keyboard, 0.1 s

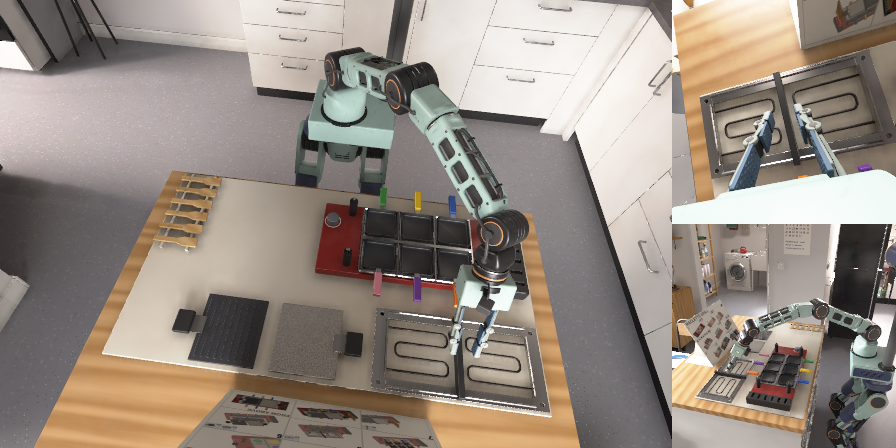R 307 817 262, -5 89 -46, -99 0 12, 37. Base. Camera 892, 3 82 57, 100 -4 0

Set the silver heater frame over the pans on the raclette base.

-
